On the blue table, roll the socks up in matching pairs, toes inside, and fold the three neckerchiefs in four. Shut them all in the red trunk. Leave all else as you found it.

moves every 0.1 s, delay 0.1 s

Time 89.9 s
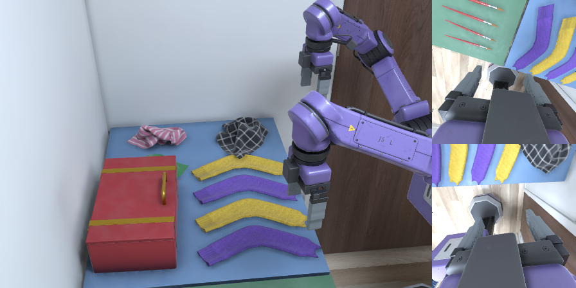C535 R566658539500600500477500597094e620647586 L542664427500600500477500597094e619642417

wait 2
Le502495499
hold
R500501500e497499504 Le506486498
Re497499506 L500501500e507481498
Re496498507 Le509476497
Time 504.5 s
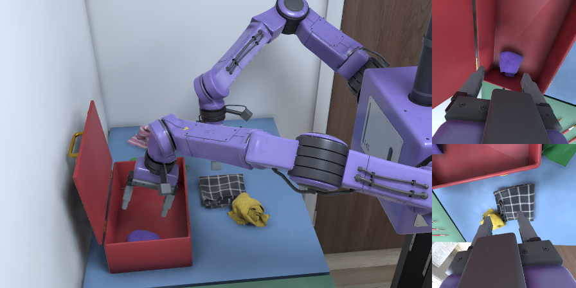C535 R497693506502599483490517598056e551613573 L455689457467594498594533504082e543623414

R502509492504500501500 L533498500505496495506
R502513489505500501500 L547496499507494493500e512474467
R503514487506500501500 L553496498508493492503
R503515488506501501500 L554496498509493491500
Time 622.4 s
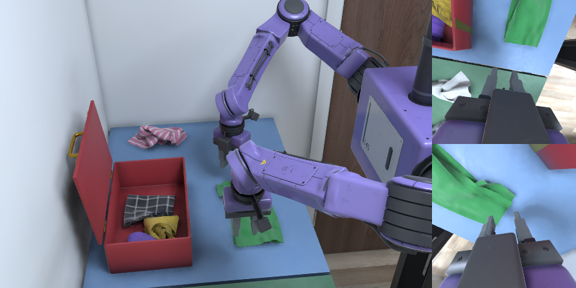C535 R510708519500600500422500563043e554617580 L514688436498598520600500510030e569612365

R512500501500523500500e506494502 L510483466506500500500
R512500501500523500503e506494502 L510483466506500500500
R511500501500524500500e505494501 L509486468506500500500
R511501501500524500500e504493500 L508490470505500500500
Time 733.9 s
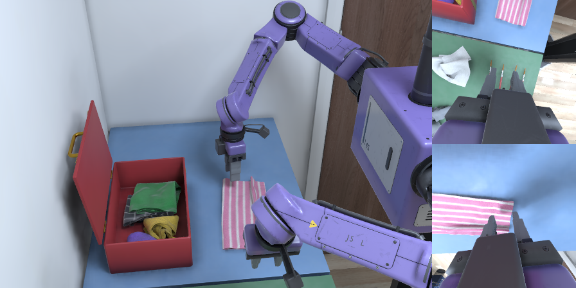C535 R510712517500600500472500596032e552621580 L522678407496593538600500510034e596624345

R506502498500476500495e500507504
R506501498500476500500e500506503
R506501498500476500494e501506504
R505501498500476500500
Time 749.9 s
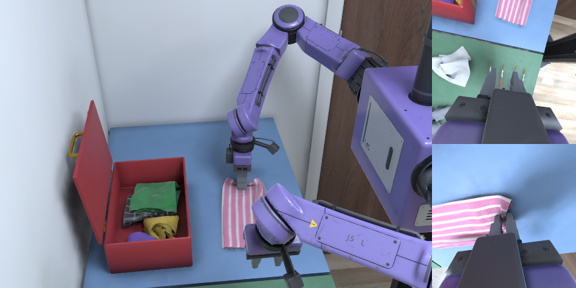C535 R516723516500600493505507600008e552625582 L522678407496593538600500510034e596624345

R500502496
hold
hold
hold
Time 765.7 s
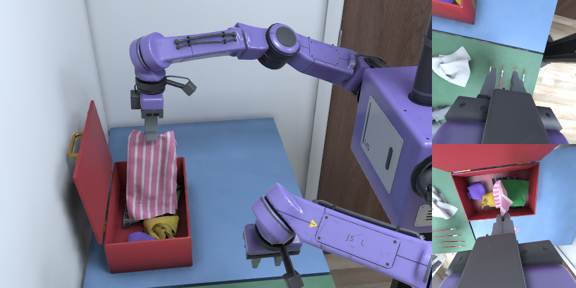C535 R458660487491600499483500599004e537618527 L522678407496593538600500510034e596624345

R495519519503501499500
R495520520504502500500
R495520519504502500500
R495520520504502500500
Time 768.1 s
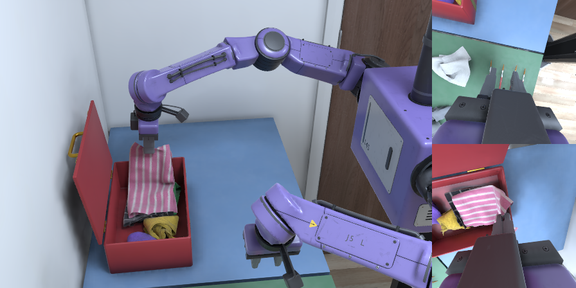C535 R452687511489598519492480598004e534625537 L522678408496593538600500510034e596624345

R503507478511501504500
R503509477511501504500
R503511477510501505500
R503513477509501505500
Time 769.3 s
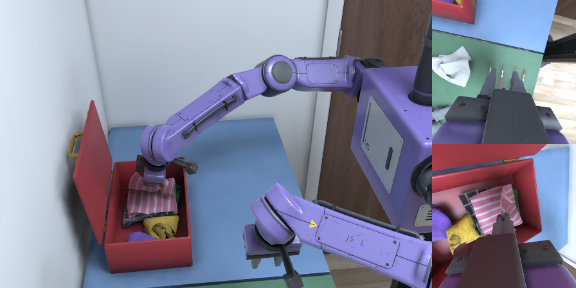C535 R454698491477587543501456590004e535632514 L522678407496593538600500510034e596624345

R501517484502500504500
R501518486499499503500
R500519490496499501500
R499520492494499500500e498511504
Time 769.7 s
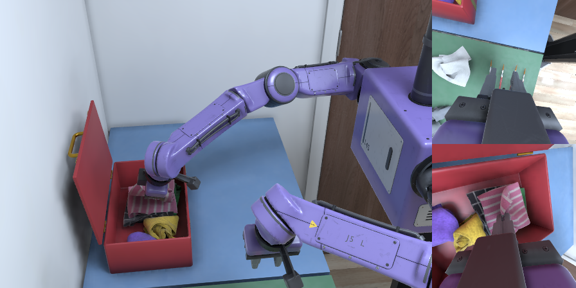C535 R455705486473586544503455589004e536638509 L522678407496593538600500510034e596624345

R498519494493498500500
R498514496
R499508498497499500500
hold
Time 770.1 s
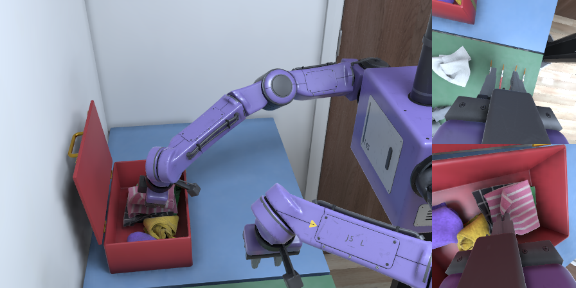C535 R454710484473588538501460592004e535640511 L521678407496593538600500510034e596624345

hold
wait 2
R500503499497499498500
R500506498493498496500
R499506496489497495500
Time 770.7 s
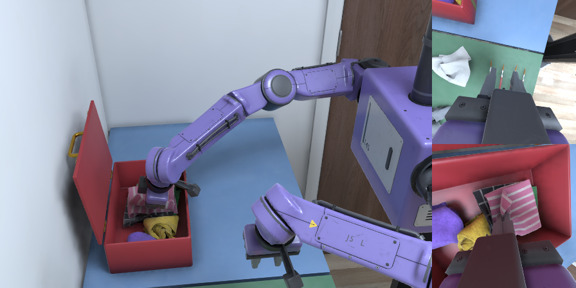C535 R454710484474589537500462593004e535640512 L522678407496593538600500510034e596624345

R500505494486497495510
R500503492485497495507
R500501491485497496508
R500500490485497496500
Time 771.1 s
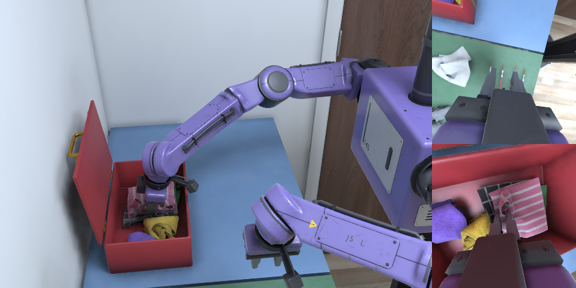C535 R454712482478595523496476597011e533639517 L522678407496593538600500510034e596624345

R500500489486497497500
R500500489486497497500
R501500488487497497500
R501499488486498497500
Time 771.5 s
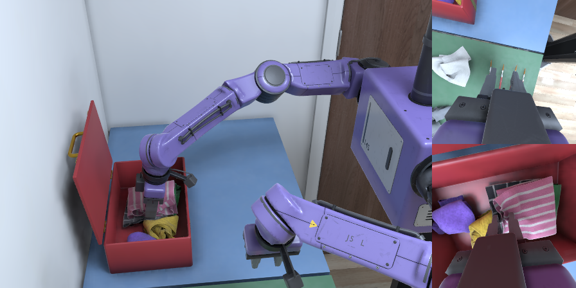C535 R454712479480598509492489599022e532639520 L522678407496593538600500510034e596624345

R501498489487498498500
R502492493
R503486497496499499495
R503480501499500498500
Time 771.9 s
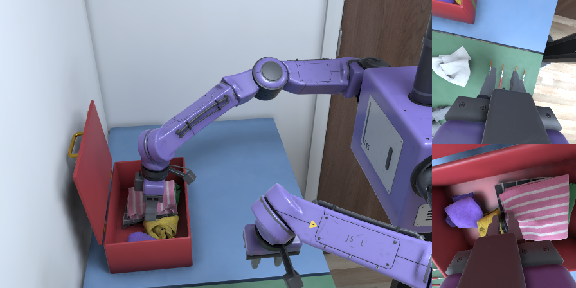C535 R455711475483598494490504599019e532637525 L521678407496593538600500510034e596624345

R504478503501500498497
R506477509502500499500
R507477514503500500497e501481517
R508477519503501500500
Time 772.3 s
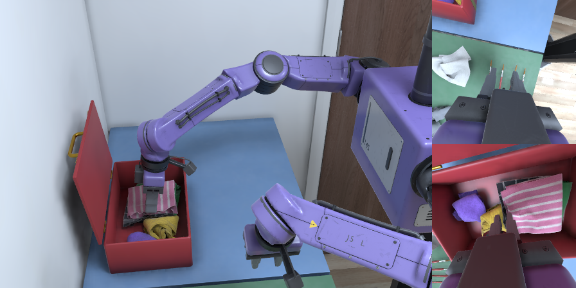C535 R456704477484599495489503599011e532632527 L522678407496593538600500510034e596624345

R508477519503501500500
R506483515
hold
hold
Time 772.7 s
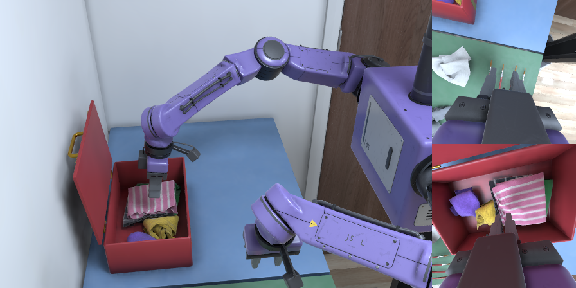C535 R458697482484599498490500600011e533627533 L522678407496593538600500510034e596624345

hold
hold
R502491501500495501500 L486494501505498501500
R505481502499490502503 L473489503511495502503
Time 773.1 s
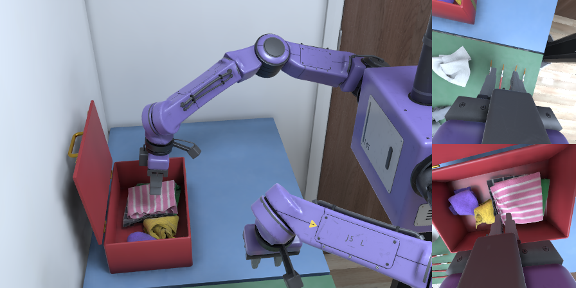C535 R458697483484599498490500599011e533627533 L521678407496592539599500510034e596624345

R507473504499486502500 L461485504516493503500
R508471504499485502500 L457484504518491504504
R508470504499484503500 L455483504519491505500
R508470504499484503500 L455483503519491505500
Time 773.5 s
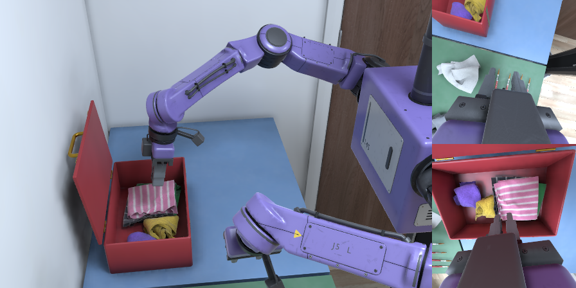C535 R460689484482598495476501597014e535622538 L510674408491585552599500517038e593623346

R509470504499484503500e507489522 L455482503519491505500
R509470504499484503503 L455482503519491505500
R508471505499484503500 L455482503519491505500
R508470504500484503500 L454482503518491505503
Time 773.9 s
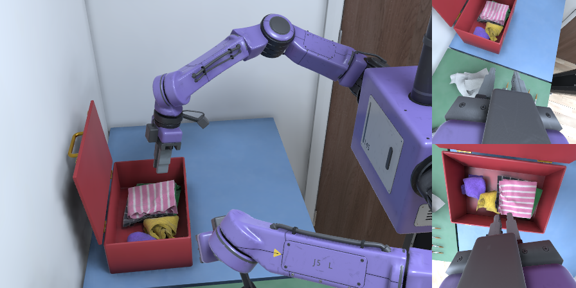C535 R463679485479597490457500590017e538617546 L494668410480570568596501528038e585624348

R507473502504484503500 L453483506517490505500
R506475500509484503500 L452485510516490506500
R504477499512484504500 L451486514516490507500
R503478498514484505503 L450487515515490507500
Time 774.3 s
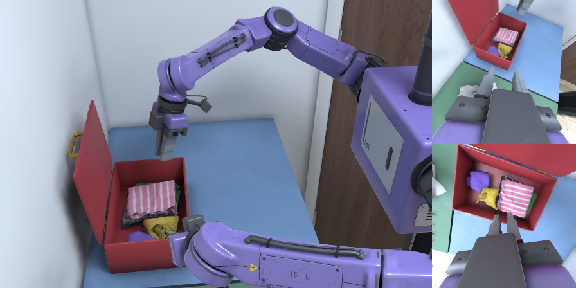C535 R465670486477597493442493581017e539613546 L479663412469556577593500537041e578625352

R503478498515484505500 L450487514515489507500
R503478498515484505500 L450487514515489507500
R503478498515484505500 L450487514515489507500
R503478498515484505503e504492490 L450487514515489507500
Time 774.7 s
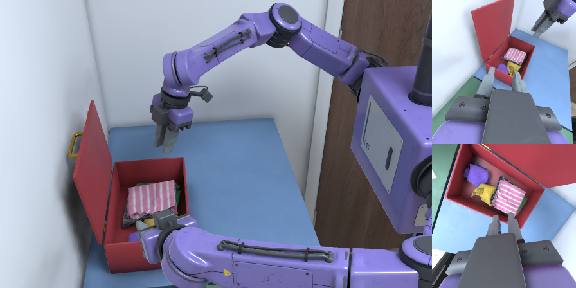C535 R466663485472596504430477567020e541609542 L463659417457540581588500547041e569628356

R503477498515484506500 L450487514515490507500
R503477498514484506500 L450487514515490507500
R503477497515484506500 L450486514515490507500
R502478497514484505500 L452487514514490507500
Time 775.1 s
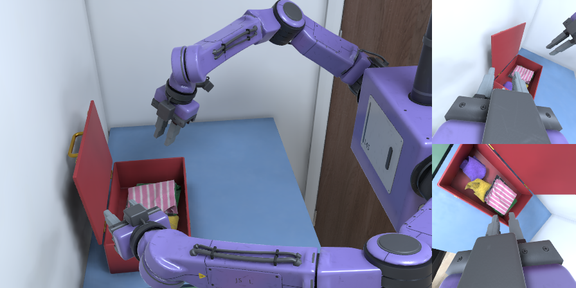C535 R467656484464593513421463549023e543606540 L447655421446524581583498556041e559634363

R499482497511483506500 L463491514511492505500
R496487497506482506500 L474496513
R494491497503482506500 L484499514
R494493497502481506500e499504517 L488501514
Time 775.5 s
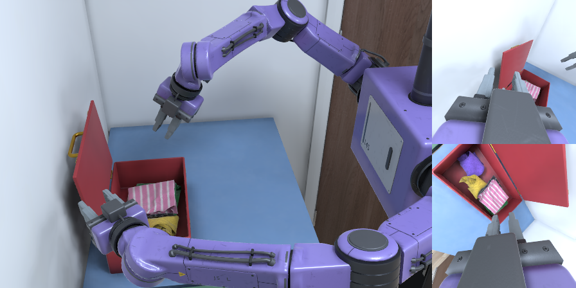C535 R466651483456589514416454529023e544605540 L437653425440514579579496561041e553638370

R494493496501481506500e498506518 L490502515
R493493496501481506500 L489503514
R493493496501481506500 L490502514
R493493496501482507500 L490502514
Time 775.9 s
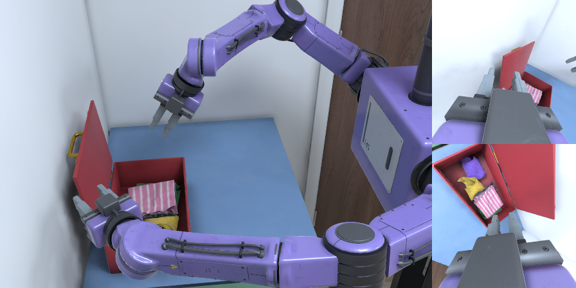C535 R464649482448585506415448511023e543606546 L434653430440514579579496561041e550639375

R494494496501482507500 L490502513
R495494495501482506500 L491502513
R496495497500487504500 L493501509
R498497498 L496501505
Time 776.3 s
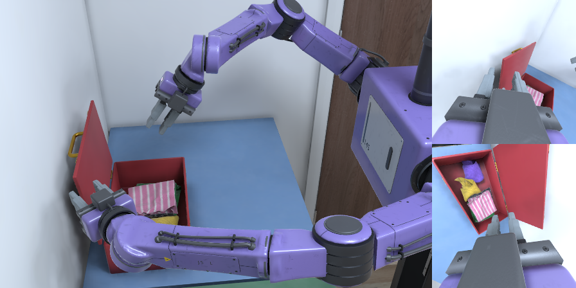C535 R462647480442582496419442494023e543608550 L431654434440514579579496561041e547640380

hold
hold
hold
hold
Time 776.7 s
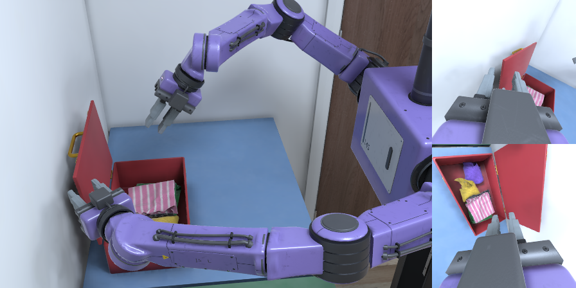C535 R462647480442581494419441492023e543608551 L431654434440513579579496561041e547640380

L494501507500500500497
L489502514
L486503518500500500494
L487503518500500500486
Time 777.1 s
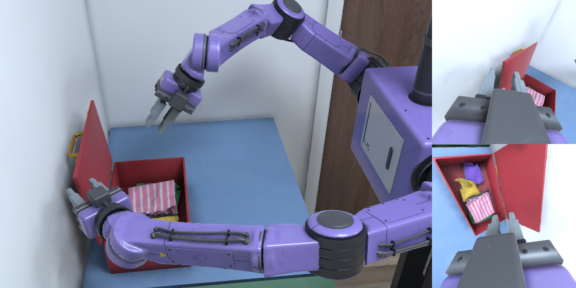C535 R462647480442581494419442492023e543608551 L428655437440513579579496561032e544642385

L491502514499500501500
L496501509
L501500505497500503500
L506500502496500505500
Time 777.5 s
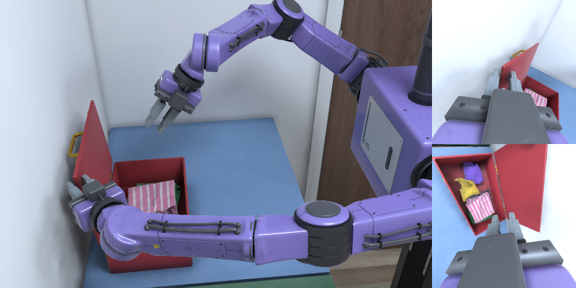C535 R462647480442581494419442492023e543608551 L426655441440514579579497561024e542643390

L510499501495501507500
L514499501494502509497
L518499502492502511500
L521501502490502512500
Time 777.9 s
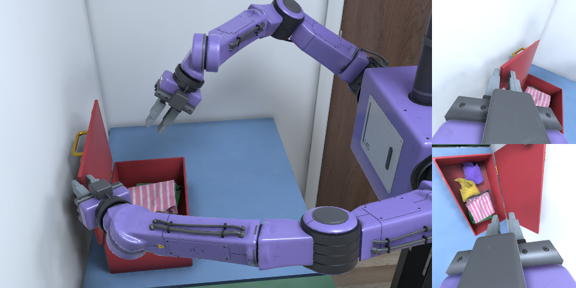C535 R462647480442581494419442492023e543608551 L429655441440513579580508560021e545641383

L524502502489503514500
L526503502488503515500
L527504503488503516500
L528505503487503516500
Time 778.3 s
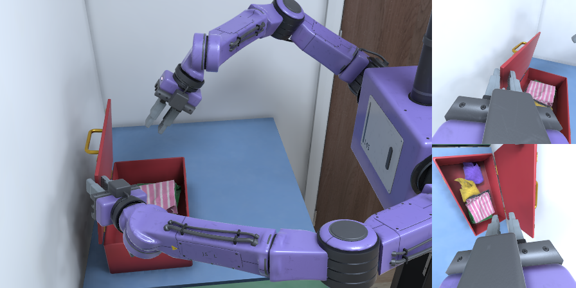C535 R462647480442581494419442492023e543608551 L437656442440514579578528555021e550640374

L527506502488503516500
L527508502488503516500
L526509502488503516500
L525511502488503515500
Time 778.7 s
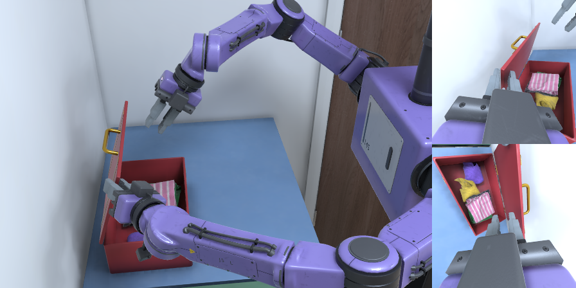C535 R462647480442581494419442492023e543608551 L446658443440514578573549548021e556642366

L524512501488503515500
L524513501489503514500
L522514502490503513500
L520514502491503512500
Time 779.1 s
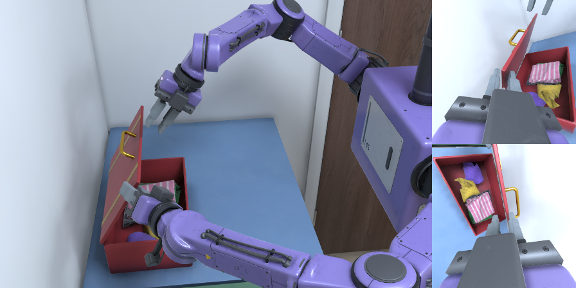C535 R462647480442581494419442492023e543608551 L453662443440514579565565538021e560645361

L517513502492502511500
L514511501493502510500
L511509501494501507500
L508506500496501505500
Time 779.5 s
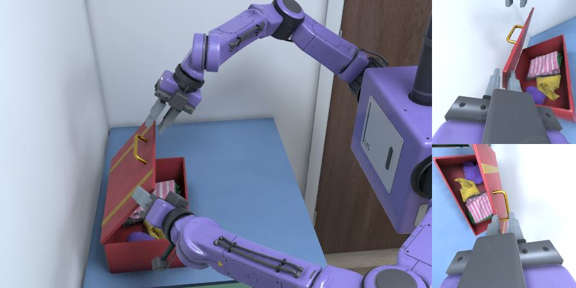C535 R462647480442581494419442492023e543608551 L458666444440514579559574532021e563648359

L505504500
hold
hold
hold
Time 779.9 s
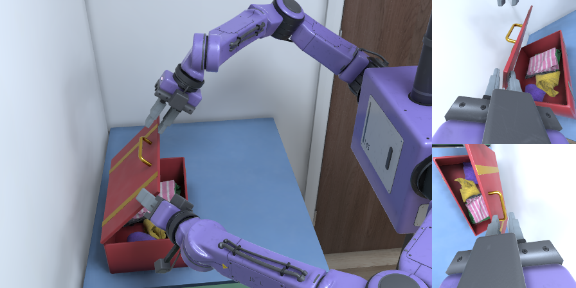C535 R462647480442581494419442492023e543608551 L460667444440514579557577529021e564649357

R490514499500500500496
R481527498e489517493
R475536498
R475534498
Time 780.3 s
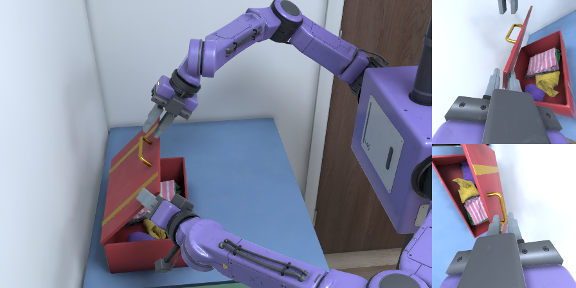C535 R458653480442581494419442492019e541612549 L460667444440514579557577529021e564649357

R480527498
R485520498
R490514499
R493509500
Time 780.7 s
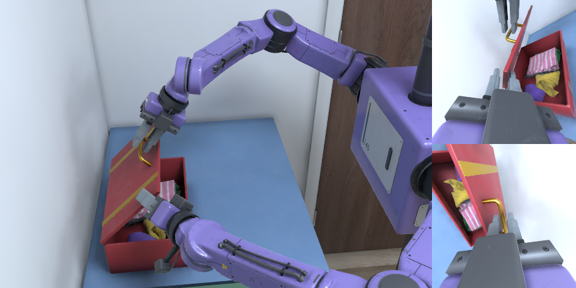C535 R452661479442581494419442492019e538616547 L460667444440514579557577529021e564649357

hold
hold
hold
R500500500500500500495
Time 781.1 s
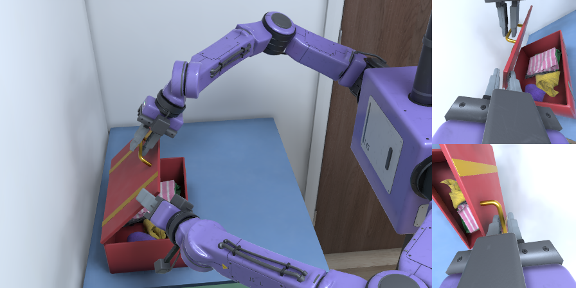C535 R451662479442581494419442492019e538617546 L460667444440514579557577529021e564649357

hold
hold
R500500500500500500496
hold
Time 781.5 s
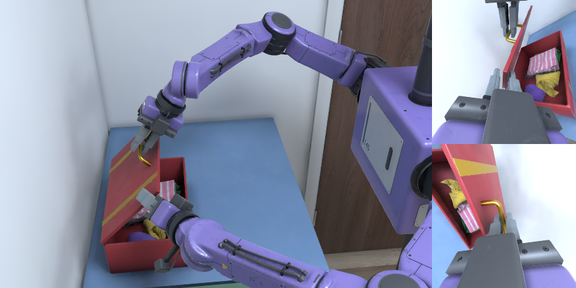C535 R451662479442581494419442492010e538617546 L460667444440514579557577529021e564649357

R500500500500500501497
hold
hold
R500500500501499500500
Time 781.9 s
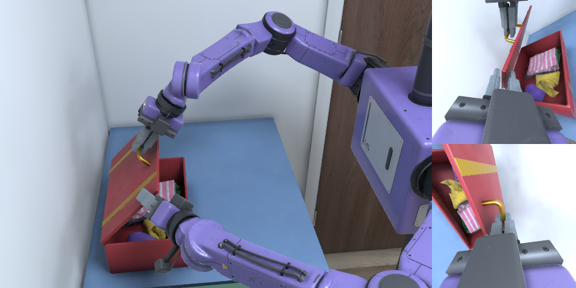C535 R451662479441581494419441493009e538617546 L460667444440514579557577529021e564649357

R500500500501499500497
R500500500501499500504
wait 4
L503499496500500500511
L507498490500500500519
L513497483
L518496477
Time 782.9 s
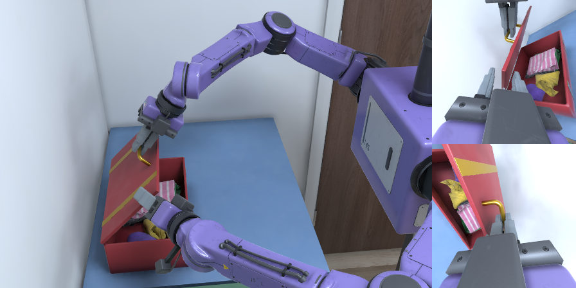C535 R451662479441581494419441493009e538617546 L461667442440514579556577529040e566649356

R502501500501499499500 L521495473
R505503500 L523494471500500500506
R509506501501499497500 L523493470
R514510501501499496500 L523492470500500500506
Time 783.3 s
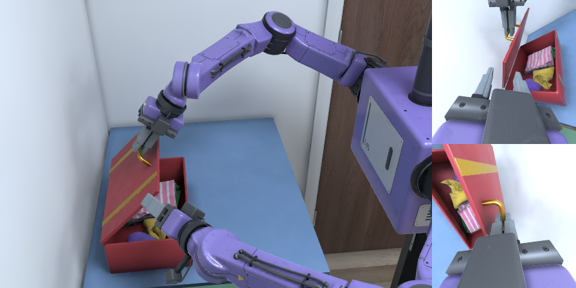C535 R452663479442581494419442493009e538617547 L467666434440514578556577530046e575648350

R518514502501499495500e500502508 L522491471
R520517502502499494500e500503508 L521491473500501500506
R522520502502499493500e500504508 L519490476
R522523502502499493500 L517489478500501500504
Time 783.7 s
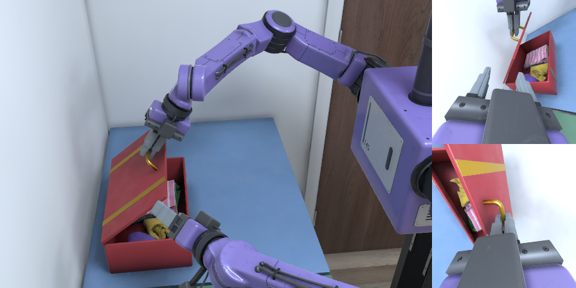C535 R457667480446584494416446493009e538617550 L474663424440514579556577529058e584646345

R521525502502499493500 L516489480500500500500
R520526502502499493500 L514489482
R518526502502499492500 L513489484
R517527502502499492500 L510491486
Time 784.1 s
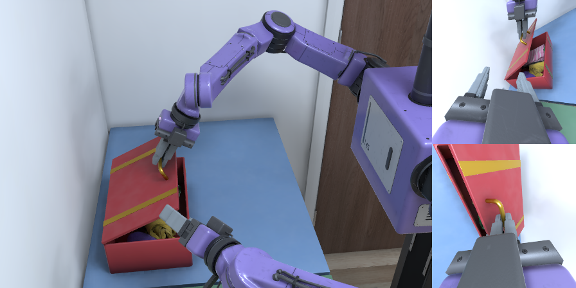C535 R464675480453588495412453492009e538618552 L480659418440514579556577529062e591645343

R514525502501499493500 L508492488
R512524501501500494500e496509501 L507493491
R510522501501500495500e496510501 L505494493
R508519501501500495500 L504495496
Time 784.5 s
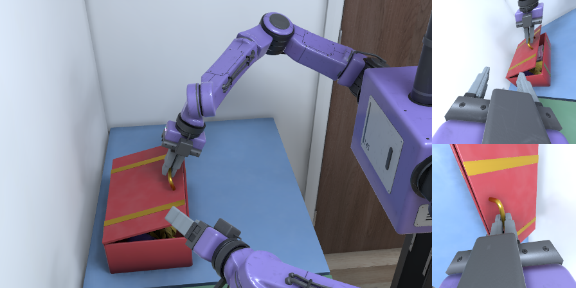C535 R469683481460592496409460492009e537621552 L482657414440514578556577530062e594645342

R505515501 L503497497
R504512500501499497500
hold
hold
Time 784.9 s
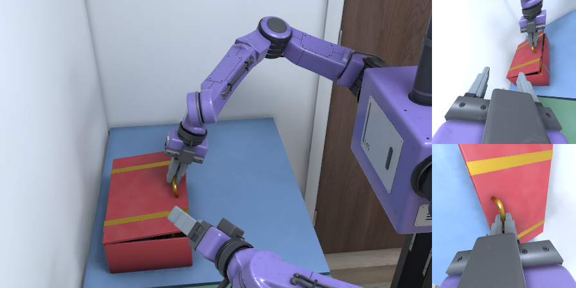C535 R470687481463593496407463491009e537622552 L483656413440514579556577529062e595645341

R500501500
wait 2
R500501500
R501503500500500499500
R501505500
